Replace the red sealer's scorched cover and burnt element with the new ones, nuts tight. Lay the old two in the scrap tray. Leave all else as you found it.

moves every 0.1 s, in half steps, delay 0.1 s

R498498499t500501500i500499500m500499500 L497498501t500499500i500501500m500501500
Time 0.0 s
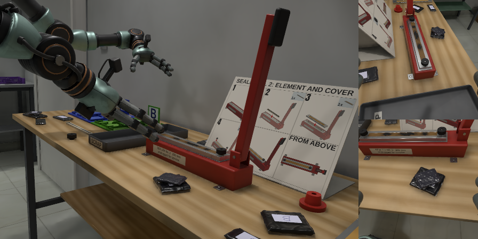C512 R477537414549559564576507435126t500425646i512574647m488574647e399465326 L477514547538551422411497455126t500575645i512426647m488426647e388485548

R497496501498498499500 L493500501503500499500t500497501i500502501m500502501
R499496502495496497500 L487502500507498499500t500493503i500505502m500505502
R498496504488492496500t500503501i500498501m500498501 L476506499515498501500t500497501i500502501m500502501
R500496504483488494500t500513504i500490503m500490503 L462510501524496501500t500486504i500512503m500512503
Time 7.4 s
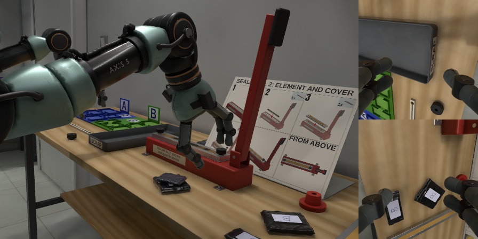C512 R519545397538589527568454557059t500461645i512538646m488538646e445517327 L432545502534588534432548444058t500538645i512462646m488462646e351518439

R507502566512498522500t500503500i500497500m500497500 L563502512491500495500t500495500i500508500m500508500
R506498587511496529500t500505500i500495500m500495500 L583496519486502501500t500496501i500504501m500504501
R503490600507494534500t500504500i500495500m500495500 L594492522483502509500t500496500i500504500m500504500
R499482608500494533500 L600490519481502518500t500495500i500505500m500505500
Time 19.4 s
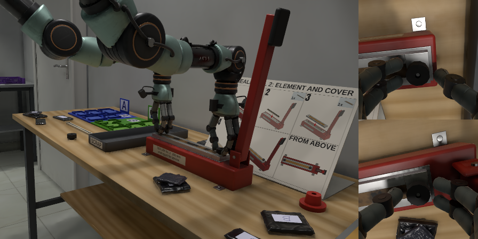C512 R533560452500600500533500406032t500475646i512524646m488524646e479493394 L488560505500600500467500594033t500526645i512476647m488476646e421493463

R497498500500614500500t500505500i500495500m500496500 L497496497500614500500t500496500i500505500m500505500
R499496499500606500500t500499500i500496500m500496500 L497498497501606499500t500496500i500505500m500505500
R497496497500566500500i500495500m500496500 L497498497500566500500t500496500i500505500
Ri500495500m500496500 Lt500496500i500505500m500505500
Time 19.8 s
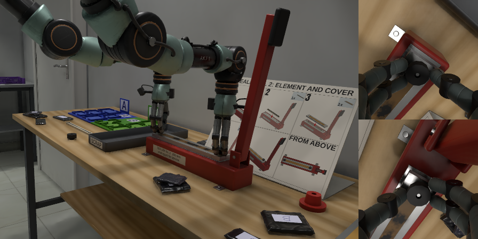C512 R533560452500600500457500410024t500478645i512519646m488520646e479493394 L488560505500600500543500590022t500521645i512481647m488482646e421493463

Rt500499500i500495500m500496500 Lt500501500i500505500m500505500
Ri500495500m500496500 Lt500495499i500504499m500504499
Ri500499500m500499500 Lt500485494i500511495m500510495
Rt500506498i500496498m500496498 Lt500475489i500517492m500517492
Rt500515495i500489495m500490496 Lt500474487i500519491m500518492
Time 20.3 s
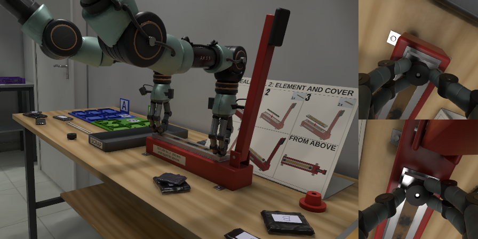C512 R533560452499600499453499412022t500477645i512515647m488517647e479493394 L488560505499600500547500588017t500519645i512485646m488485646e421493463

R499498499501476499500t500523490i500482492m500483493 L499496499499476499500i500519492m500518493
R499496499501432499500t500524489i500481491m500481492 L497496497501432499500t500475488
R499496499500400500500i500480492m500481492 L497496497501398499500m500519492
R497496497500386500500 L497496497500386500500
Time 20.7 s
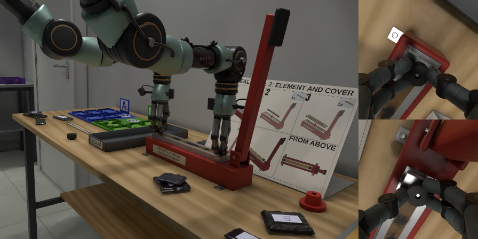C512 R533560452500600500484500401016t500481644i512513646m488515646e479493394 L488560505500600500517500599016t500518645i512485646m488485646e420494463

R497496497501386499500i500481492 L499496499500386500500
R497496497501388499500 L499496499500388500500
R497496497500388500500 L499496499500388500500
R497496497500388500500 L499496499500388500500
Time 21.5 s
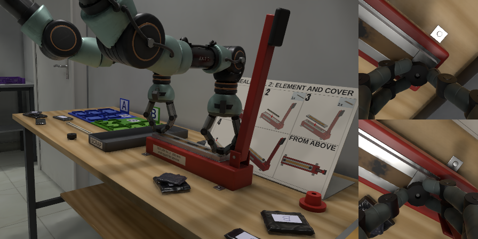C512 R533560452501600500599499484016t500481644i512513646m488514646e478493394 L488560505500600500401500515016t500518645i512485646m488485646e420494463

R498496496499388501500 L500496500500388500500
R498498496499388501500 L500496500501388501500
R498498496500384500500 L500498500501384501500
R498498496500386500500 L500498500500386500500
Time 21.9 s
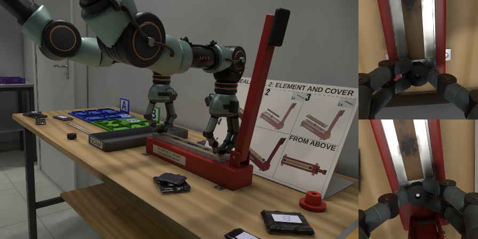C512 R533560452500600500579500562016t500481644i512513646m488514646e478493394 L488560505500600500421500438016t500518645i512485646m488485646e421494463

R498498496500386500500 L499496501500386500500
R501498496500388500500 L499498501500388500500
R501498496500386500500 L499498501500386500500
R500498497499388499500 L497498500501386499500
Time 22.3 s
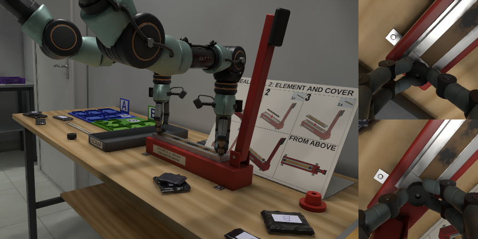C512 R533560452500600501495499600016t500481644i512513646m488514646e478493394 L488560505500600499505499400016t500518645i512485646m488485646e421493463

R500498497499388499500 L497498500501388501500
R500498497500388500500 L497498500500390500500
R500498497500386500500 L497498500500386500500
R500498497500388500500 L497498500500388500500
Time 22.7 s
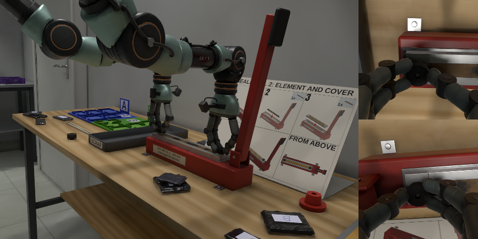C512 R533560452499600500423499563016t500481644i512513646m488515646e478493394 L488560505500600500577500436016t500518645i512485646m488485646e421494463

R500498497500386500500 L497498500500386500500
R500498497501388499500 L497498500500388500500
R500498497501408499500 L497498500500408500500
R499498499500444500500 L496498499500444500500
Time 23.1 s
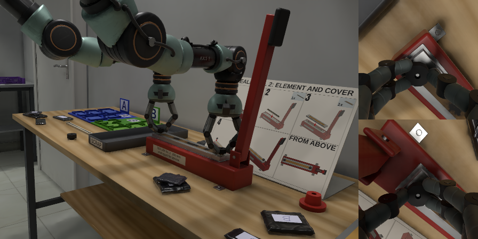C512 R533560452499600500400499496016t500481644i512513646m488515646e478493394 L488560505500600500600500504016t500518645i512485646m488485646e421493463

R499498499499476499500t500512496i500490496m500490497 L496498499500476500500t500487495i500510497m500510497
R499498499501498499500t500501500i500499500m500499500 L497498500500498500500t500499500i500501500m500501500
R499498499501508499500t500498500i500501500m500501500 L499498499500508500500t500501500i500499500m500499500
R499498499500510500500t500497500i500502500m500502500 L499498499500510500500t500502500i500497500m500497500
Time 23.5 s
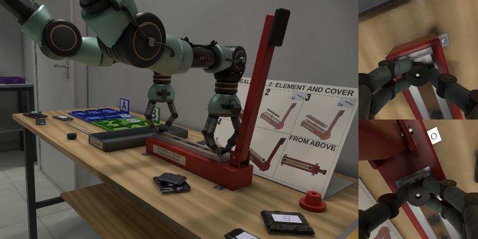C512 R533559452500600500404500471017t500480644i512514646m488515646e478493394 L488559505500600500596500529017t500519645i512485646m488484646e421493463

R500498500500534500500t500497500i500503500m500503500 L499500499500534500500t500503499i500496499m500496499
R500498500500574500500t500494500i500511500m500508500 L497500500500574500500t500507500i500491500m500491500
R497498500500602500500i500513500m500509500 L496498499500602500500t500508500i500491500m500490500
R497498500500612500500t500497501i500513500m500508500 L497496497500610500500t500504500i500494500m500493500
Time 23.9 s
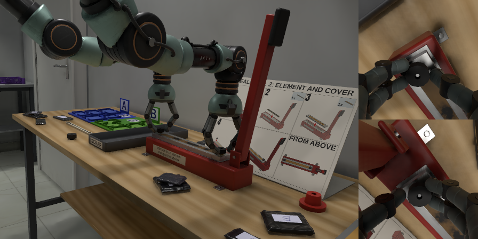C512 R533560452500600500400500510029t500475645i512520646m488521646e479493394 L488560505500600500599500490029t500524645i512478646m488478646e421493463

R496498499500612500500i500505500m500504500 L498496496500612500500t500501500i500497500m500497500
R497498497500610500500i500501500m500501500 L498498496500612500500
R497498494500612500500i500498500 L499498499500612500500
R500498494500612500500t500499500i500498500 L499498499500612500500
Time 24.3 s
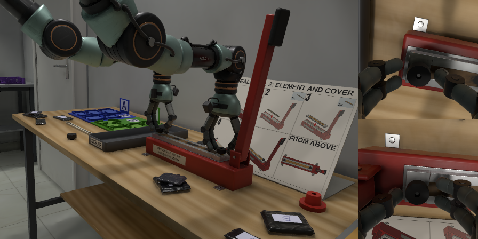C512 R533560453500600500441500580036t500474645i512528646m488527646e478493394 L488560505499600500559500419036t500527645i512474646m488473646e421493463

R498498496500612500500 L499496499499612499500
R500498497500612500500 L497496497499612499500
R497498497500614500500 L497498497501612499500
R497496497500614500500 L497498497501614499500
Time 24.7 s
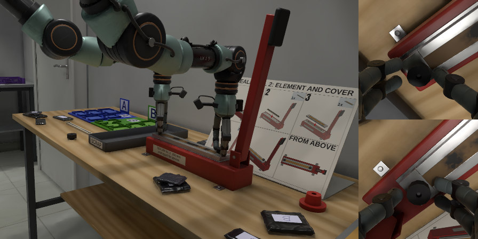C512 R533560452500600500520500598036t500473645i512526646m488527646e478493394 L488560505500600500480500402036t500527645i512474646m488473646e421494463

R496496499500612500500 L499496499500612500500
R499498499500612500500 L499496499500612500500
R499498499501612499500 L499498499500612500500
R499498499501614499500 L496498499500614500500
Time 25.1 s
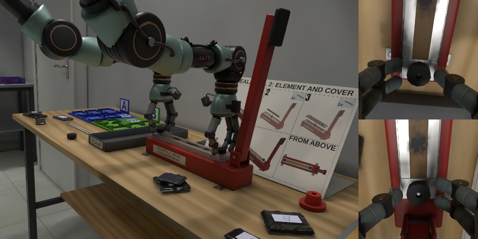C512 R533560452500600500580500560036t500473645i512526646m488527646e479493394 L488559505500600500420500440036t500527645i512474646m488473646e421493463

R497498497500614500500 L497496500500614500500
R497496497500612500500 L497498497500612500500
R497498497500612500500 L499498499500614500500
R498498496500614500500 L497498497500614500500
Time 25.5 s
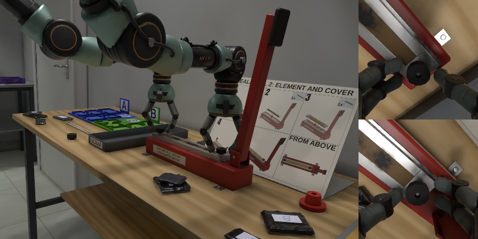C512 R533559452500600500596500471036t500473645i512526646m488525646e478493394 L488560505500600500404500529036t500527645i512474646m488473646e421493463

R500498497500616500500 L499496499501614499500
R500498497500614500500 L497498497500614500500
R498498496500614500500t500505500i500496500m500496500 L497498497500614500500t500496500i500504500m500504500
R498498496500614500500m500496500 L500496497500614500500
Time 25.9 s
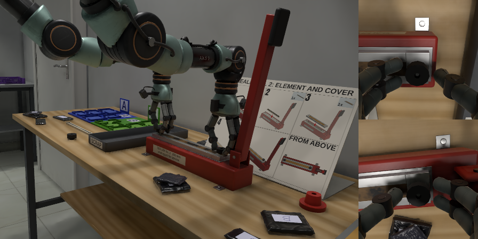C512 R533560452500600500552500415035t500473645i512525646m488525646e478493394 L488560505500600500448500586036t500527645i512474646m488473646e421493463

R497498497500614500500t500505500 L497498497500614500500t500496500i500504500
R497498500500614500500t500505500i500496500m500496500 L499498499501614499500t500496500i500504500m500504500
R499498499500590500500t500501500i500496500m500496500 L497498497500588500500t500496500i500504500m500504500
R499496499500544500500t500499500i500496500m500496500 L497498497500542500500t500496500i500504500
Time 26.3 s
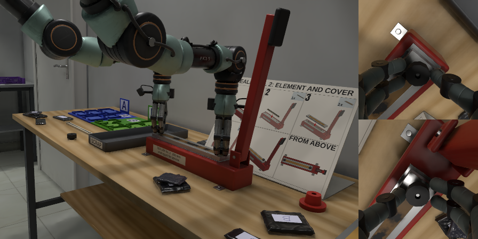C512 R533560452500600500463500407025t500479646i512520646m488521646e479493394 L488560505500600500537500593026t500522645i512479646m488478646e421493463

Ri500496500m500496500 L499496499500512500500t500496500i500504500m500504500
R497496497i500496500m500496500 Lt500501500i500504500m500504500
Ri500496500m500501500 Li500504500
Ri500496500m500501500 L497498497i500499500m500504500
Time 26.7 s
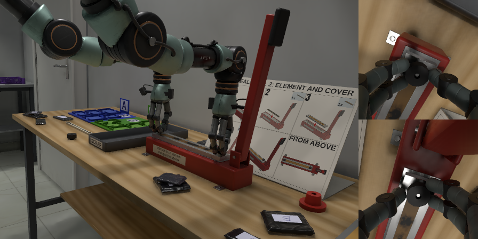C512 R533560452499600500453499412023t500477646i512516646m488518647e479493394 L488560505500600500547500588021t500520645i512482647m488482646e421493463

Ri500498500 Lt500495499i500503499m500502499
R499498499501500499500t500509497i500495498m500493498 Lt500485495i500509496m500508497
Rt500519493i500488495m500485495 Lt500480492i500514495m500513495
Rt500526488i500481491m500479492
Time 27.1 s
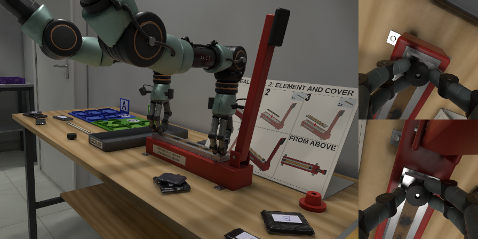C512 R533560452500600500453500412019t500479645i512514646m488517646e478493394 L488560505500600500547500588018t500519645i512484646m488484646e421493463

R499498499500492500500t500521491i500483493m500482493 L497496497500492500500i500513495m500513495
R497496497500454500500t500516494i500486495m500486495 L497496497500454500500t500483493
R497496497501412499500 L497496497500412500500
R497496497501392499500 L497496497501392499500
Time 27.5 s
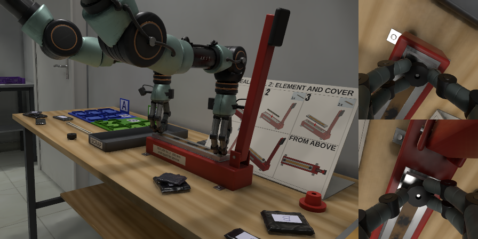C512 R533560452500600500475500403017t500481645i512513646m488516646e478493394 L488560505500600500525501597017t500518645i512484646m488484646e421493463

R497498497500388500500t500518493i500486494m500485495 L497496497501388499500
R497498497500388500500t500521491i500484493m500484494 L500496497500388500500t500480491i500515494m500515494
R497498497500386500500t500518492i500486494m500486495 L500496497500386500500t500482492i500514495m500514495
R497498497500388500500t500521491i500484493m500484493 L500496497500388500500t500479491i500516494m500515494
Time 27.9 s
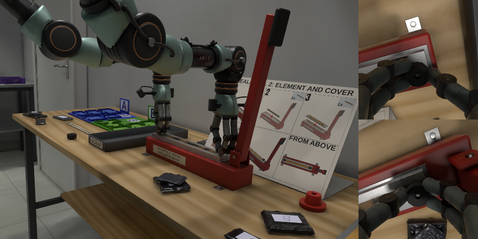C512 R533560452500600500546500411017t500481645i512513646m488515646e478493394 L488560505500600500454500589016t500518645i512484646m488484646e420494463

R497498497500388500500t500523489i500482492m500482492 L499496499500390500500t500477489i500518493m500517493
R498498496500386500500t500524488i500481491m500481491 L499496499500386500500t500475488m500518492
R498498496500388500500m500481492 L499496499500388500500
R498498496500386500500t500524489 L500496500500386500500
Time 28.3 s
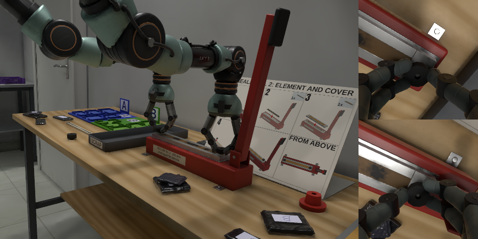C512 R533560452500600500599500485016t500481645i512513646m488515646e478493394 L488560505500600500401500515016t500518645i512485646m488485645e421493463

R498498496500388500500 L500496500501388499500
R498498496500388500500 L500496500501388499500
R498498496500388500500 L500496500500388500500
R501498496500388500500 L500496500500388500500
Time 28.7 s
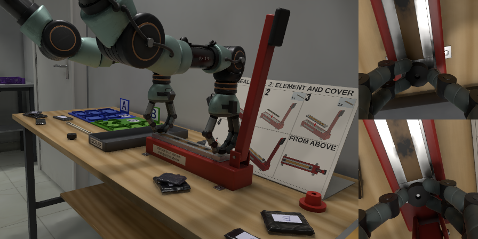C512 R533560452500600500584500555016t500481644i512513646m488515646e478493394 L488560505500600500416500446016t500518645i512485646m488485645e420494463

R501498496500390500500 L499496501501388501500
R501498496500388500500 L499496501501386501500
R501498496499388499500 L499496501500388500500
R500498497499388499500 L499496501500388500500
